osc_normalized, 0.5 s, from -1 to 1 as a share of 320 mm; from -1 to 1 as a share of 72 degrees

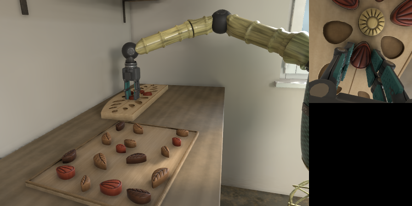R 894 -362 47, 0 1 -100, -100 6 0, 36. Base. Camera 465 766 362, 25 -92 -29, -97 -26 -2

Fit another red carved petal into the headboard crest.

[0.001, -0.002, -0.004, 0.000, 0.000, 0.000, 0.08, 0.000, 0.000, 0.000]
